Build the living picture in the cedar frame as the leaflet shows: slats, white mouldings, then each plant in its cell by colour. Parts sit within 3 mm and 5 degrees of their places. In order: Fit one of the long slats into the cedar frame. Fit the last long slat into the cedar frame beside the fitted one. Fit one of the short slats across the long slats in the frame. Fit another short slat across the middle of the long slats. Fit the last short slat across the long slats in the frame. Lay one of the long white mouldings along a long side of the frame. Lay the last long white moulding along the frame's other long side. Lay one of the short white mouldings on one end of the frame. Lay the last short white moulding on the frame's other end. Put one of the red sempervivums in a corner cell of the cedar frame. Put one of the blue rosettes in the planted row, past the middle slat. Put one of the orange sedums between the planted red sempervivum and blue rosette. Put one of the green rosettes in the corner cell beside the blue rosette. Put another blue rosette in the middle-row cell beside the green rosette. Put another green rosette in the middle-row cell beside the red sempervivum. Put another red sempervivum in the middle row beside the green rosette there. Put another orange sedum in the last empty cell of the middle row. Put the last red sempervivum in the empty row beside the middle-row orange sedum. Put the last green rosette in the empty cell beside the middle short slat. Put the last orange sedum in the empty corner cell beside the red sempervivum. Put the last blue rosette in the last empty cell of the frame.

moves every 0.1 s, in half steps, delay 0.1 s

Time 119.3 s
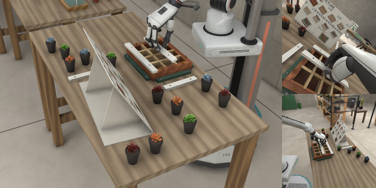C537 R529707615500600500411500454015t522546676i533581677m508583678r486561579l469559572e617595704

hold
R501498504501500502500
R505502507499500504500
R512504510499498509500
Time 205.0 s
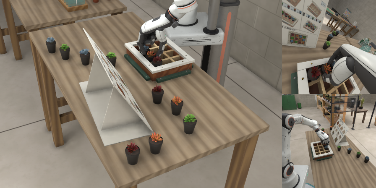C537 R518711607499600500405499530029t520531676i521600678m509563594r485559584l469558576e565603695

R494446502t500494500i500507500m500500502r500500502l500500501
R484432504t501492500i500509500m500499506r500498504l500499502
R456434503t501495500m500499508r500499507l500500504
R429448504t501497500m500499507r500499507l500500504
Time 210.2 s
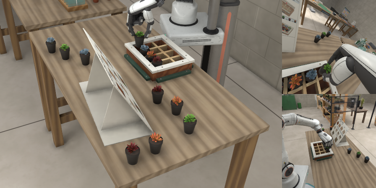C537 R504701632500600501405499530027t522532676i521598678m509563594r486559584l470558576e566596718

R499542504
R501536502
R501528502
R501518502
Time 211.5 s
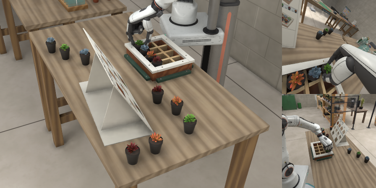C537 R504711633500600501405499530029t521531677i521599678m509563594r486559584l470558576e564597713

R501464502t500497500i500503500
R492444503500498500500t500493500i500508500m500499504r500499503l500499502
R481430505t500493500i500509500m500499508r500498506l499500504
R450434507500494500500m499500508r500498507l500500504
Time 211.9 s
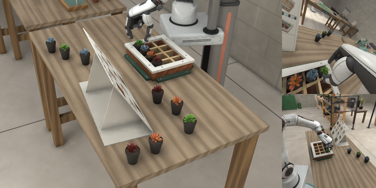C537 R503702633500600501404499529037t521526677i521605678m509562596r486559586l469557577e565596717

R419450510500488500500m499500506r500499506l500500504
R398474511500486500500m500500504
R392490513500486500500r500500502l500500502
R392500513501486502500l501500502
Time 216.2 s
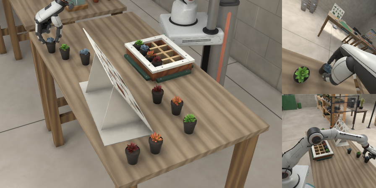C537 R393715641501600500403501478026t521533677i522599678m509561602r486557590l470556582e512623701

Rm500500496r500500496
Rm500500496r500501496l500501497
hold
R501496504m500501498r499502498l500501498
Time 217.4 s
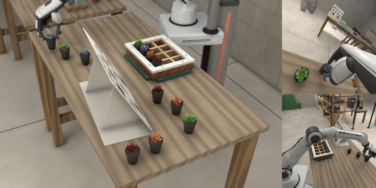C537 R395709641501600500402501478026t521533677i521599678m509562594r486559584l469558576e515620702

R591458499500512500500
R603468497502512499500
R605472496502512499500
R604476499501512497500
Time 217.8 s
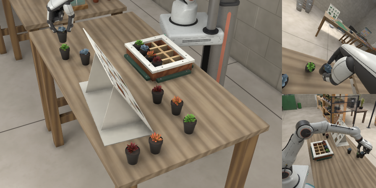C537 R412699641499600500401499486026t521533677i521599678m509562594r486559584l469558576e529609706

R606476498501512497500
R606476498501512497500
R606476498501512497500
R606474498501512496500
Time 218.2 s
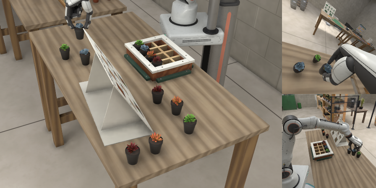C537 R434694641498600500400498495026t521533677i521599678m509562594r486559584l469558576e545601711

R604474499501512496500
R604476499503512497500
R606476498503512497500
R605476496501512496500
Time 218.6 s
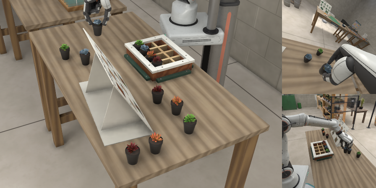C537 R456688640498600500400498505026t521533677i521599678m509562594r486559584l469558576e558597719

R604476499501512496500
R604476499503512497500
R603476497503512497500
R605478496501512496500
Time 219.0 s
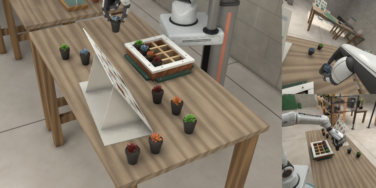C537 R478683640498600500401498514026t521533677i521599678m509562594r486559584l469558576e566595726

R604482499501512496500
R604496499501514496500
R601514498501512496500
R589544498502510495500
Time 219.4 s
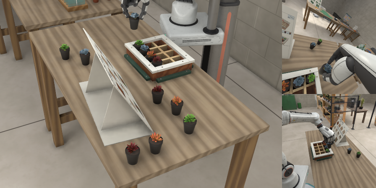C537 R501680640498600500403498524026t521533677i521599678m509562594r486559584l469558576e570595733

R570566498502508495500
R544574499
R524566502501502497500
R510544503
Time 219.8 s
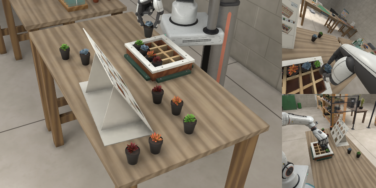C537 R516692639499600501404499529026t521533677i521599678m509562594r486559584l469558576e570595730

R503524501
R501508502
R501502502
hold
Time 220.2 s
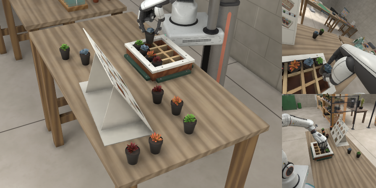C537 R517699639499600501405499530026t521533677i521599678m509562594r486559584l469558576e569595728

hold
hold
R499498503
R498500501
R498500501
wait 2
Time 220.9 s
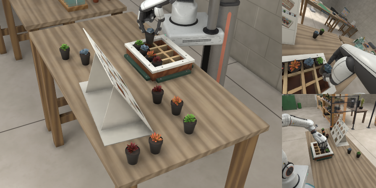C537 R517699639499600501405499530026t521533677i521599678m509562594r486559584l469558576e569595728

R499512504497502499500
R499526504
R499538503
R501540502
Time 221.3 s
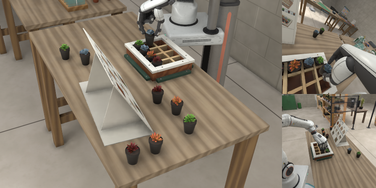C537 R517702640500600500405500531026t521533677i521599678m509562594r486559584l469558576e569595727

R501538502
R501528502
R499520503
R499510503
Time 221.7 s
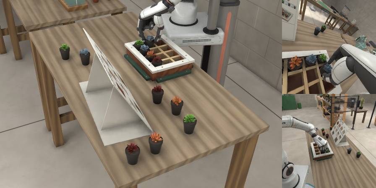C537 R517710639500600500405500531026t521533677i521599678m509562594r486559584l469558576e568595723

R501504502
hold
hold
R501498502t500504499i501495499
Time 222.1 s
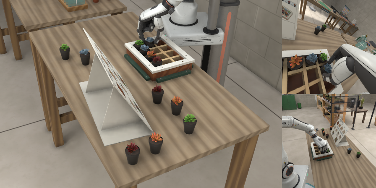C537 R517712639500600500405500531026t521533677i521599678m509562594r486559584l469558576e568595722

Rt500501500i500498500
R499496503t500499500i500501500
R499492503t500499500i500502500
R499480503t500498500i500502500
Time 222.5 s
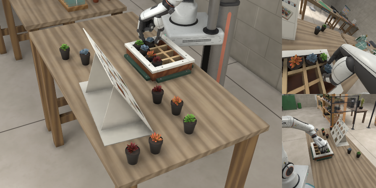C537 R517711640500600500405500531028t521532677i521600678m509562594r486559584l469558576e568595722

R498466501t500498500i500502500
R494446500t500495500i500506500m500500502r500500502l500499501
R484434502t500492500i500509500m500499506r500498504l501498504
R454436497500496500500m500499508r500498507l501498504
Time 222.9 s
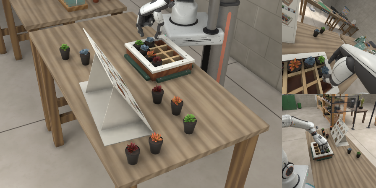C537 R516702639500600500405500531034t521528677i521605678m509562596r486559585l469557577e569595726

R425450493500494500500m500500507r500499507l501498504
R406470491500494500500m499501505r500500503l501499503
R399488492501492502500r500500503
R395498493501492502500l500500502
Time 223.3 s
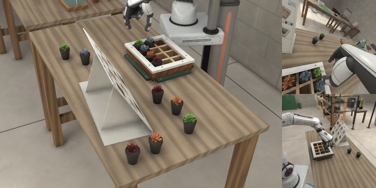C537 R500693637501600500404501526042t521523677i521610678m509562604r486557592l470555582e568595726

R397500490501492502500m500500501l500500502
R397502490499494503500
R397504490499494503500
R397504490499492504500
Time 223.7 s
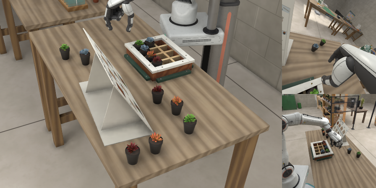C537 R477694634502600501402502521042t521523677i521610678m509562605r486557594l470555584e561596718

R397504490498492505500
R397502492497492503500
R399502492499494503500
R397504490499494504500
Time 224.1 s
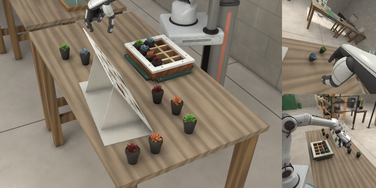C537 R455694632502600501401502515042t521523677i521610678m509562605r486557594l470555584e552599709

R399506490499492504500
R399504490497492503500
R399504490497492503500
R399508490499494503500
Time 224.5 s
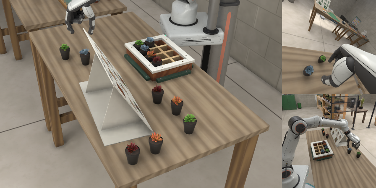C537 R433696629502600501400502509042t521523677i521610678m509562605r486557594l470555584e539606702

R405516490499494503500
R430532493
R459544498498496505500
R482538498
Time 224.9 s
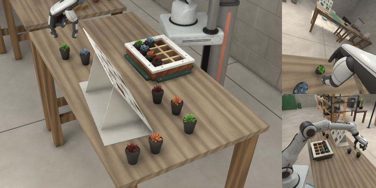C537 R415701626502600501400502505042t521523677i521610678m509562605r486557594l470555584e526616695

R496524499
hold
hold
R503498501
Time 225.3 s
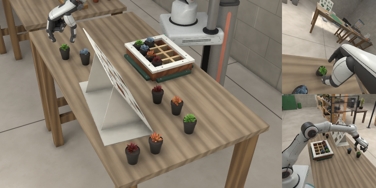C537 R413705626500600501400500504042t521523677i521610678m509562605r486557594l470555584e524618694

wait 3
R503498501
hold
R503498503
R503498503
hold
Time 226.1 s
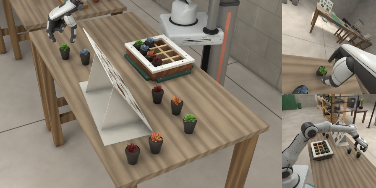C537 R413706626500600501400500504042t521523677i521610678m509562605r486557594l470555584e524617694

hold
R503512501t500506500i500494500
R502526499
R502534499t500506500i500494500
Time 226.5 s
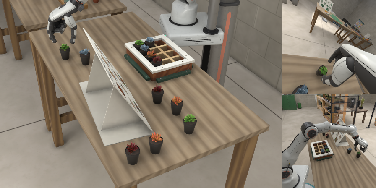C537 R413708626500600501400500504038t521525677i521608678m509562605r486557594l470555584e524617694

R503532501t500505500i500494500
R503526503t500505500i500494500
R503516501t500505500i500494500
R501504502t501505500i500494500
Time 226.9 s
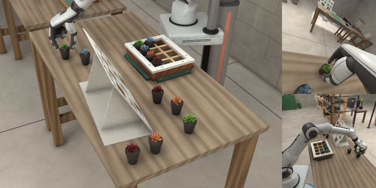C537 R413714626500600501400500504029t521531677i522601678m509562605r486557594l470555584e523619693

Rt501501500i500498500
Rt500504499i500495499m500500499r500500499l501501499
Rt500505498i500494498m500499495r500500496l501501497
Rt500507499i501493499l501501496
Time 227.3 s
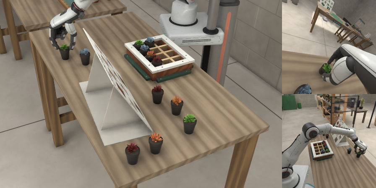C537 R413715626500600501400500504026t521533677i522599678m509562605r486557593l470556583e522619693

Ri500494499m500500495r500500496
Rm500500495r500500496l500501497
Rr500500496l500501497
R503488501m500501496r500501496l500501497
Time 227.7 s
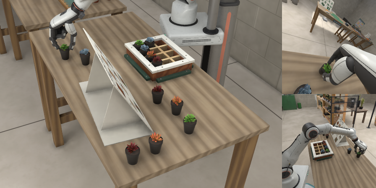C537 R413715626500600501400500504026t521533677i521599678m509561598r486557588l470557579e522619693

R504474501
R511452500
R523432498500502500500r499502498
R538418495
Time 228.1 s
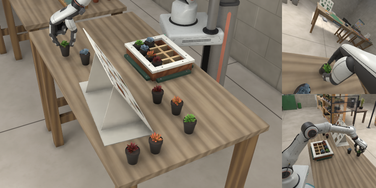C537 R415708625500600500400500505026t521533677i521599678m509563595r486558585l469557576e524618694

R556414490500504500500
R572418487
R579424484501504497500
R589440483501506497500
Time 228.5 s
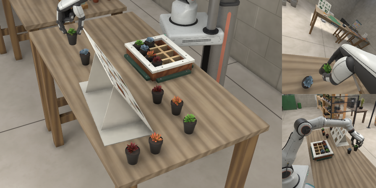C537 R427691623499600500400499507026t521533677i521599678m509563595r486559584l469557576e533611697

R599462479501506497500t499506499i501493499m500500499
R607480479501506497500
R611488477501506497500
R611494477501506497500
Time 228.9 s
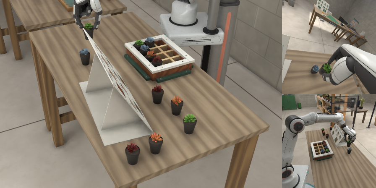C537 R448683618499600500401499512026t521533677i521599678m509562594r486559584l469557576e544605701

R611496477501506497500
R609496478501508497500
R609494478501508497500
R611494477501506497500
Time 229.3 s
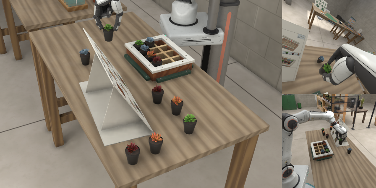C537 R472682613499600500402499517026t521533677i521599678m509562594r486559584l469557576e553601703

R609496478501506497500
R609496478501506497500
R609496478501506497500
R609496478501506496500
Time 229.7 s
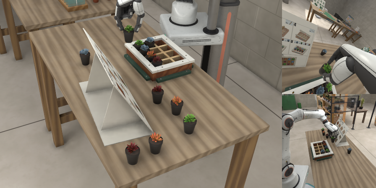C537 R495681609498600500402498522026t520533677i521599678m509562594r486559584l469557576e560600704

R609498478501506496500
R608502476501506497500
R608508476501506497500
R601526479501506497500
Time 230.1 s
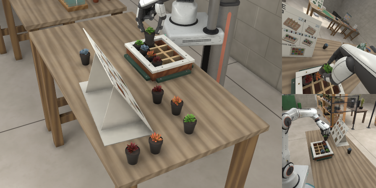C537 R519681604498600500404498527026t520533677i521599678m509562594r486559584l469557576e565600702

R591550482501506497500
R569566486
R542570491
R521558499
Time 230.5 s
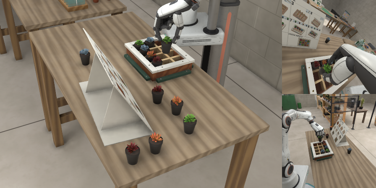C537 R536691600498600501405498530026t520533677i521599678m509562594r486559584l469557576e570602696

R509536501499502496500
R503518501
hold
hold
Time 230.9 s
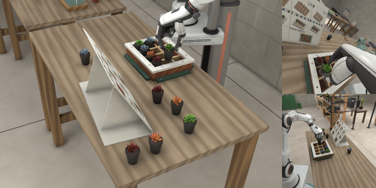C537 R538699600500600501405500531026t520533677i521599678m509562594r486559584l469557576e570603694

hold
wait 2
R497498503
hold
hold
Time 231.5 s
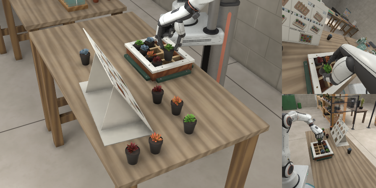C537 R538699600500600501405500531026t520533677i521599678m509562594r486559584l469557576e570603694

hold
R501512502
R500528500500498500500
R500540500
